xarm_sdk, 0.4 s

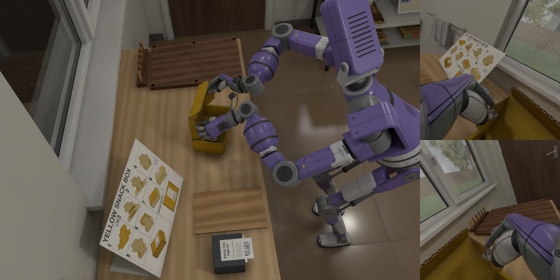R 640 -221 173, 82 15 -55, 19 -98 2, 0, tips 18 40 124, 23 54 125, 3 51 125, -12 50 120. L 681 -23 171, 69 -46 -55, -56 -83 -2, 0, tips 18 -42 124, 23 -56 126, 4 -53 124, -12 -51 120. Base. Camera 536 999 1429, 6 -60 -80, -100 -1 -7
right.set_servo_cartesian([639.6, -220.7, 173.1, 178.3, -56.9, 12.5])
right.set_gripper_position(0)
right.move_thumb(17.6, 39.7, 123.7)
right.move_index(22.9, 53.9, 125.4)
right.move_middle(3.1, 50.5, 124.5)
right.move_ring(-11.9, 50.0, 119.8)
left.set_servo_cartesian([680.6, -23.4, 171.3, -178.1, -56.5, -36.0])
left.set_gripper_position(0)
left.move_thumb(18.1, -41.8, 123.9)
left.move_index(23.0, -55.6, 125.8)
left.move_middle(4.4, -53.0, 124.3)
left.move_ring(-12.1, -51.5, 119.7)
base.move(0.0, 0.0, 0.0)

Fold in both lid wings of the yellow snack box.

right.set_servo_cartesian([622.8, -211.4, 161.7, 172.9, -63.5, 15.4])
right.move_thumb(14.3, 53.0, 118.8)
right.move_index(20.0, 46.5, 122.6)
right.move_middle(4.2, 46.5, 123.0)
right.move_ring(-11.9, 51.0, 120.8)
left.set_servo_cartesian([661.2, -28.1, 160.3, -172.7, -63.4, -39.4])
left.move_thumb(12.2, -53.5, 119.0)
left.move_index(21.1, -47.9, 122.7)
left.move_middle(4.3, -50.1, 122.9)
left.move_ring(-12.1, -52.5, 120.7)
base.move(0.0, -0.1, 0.0)
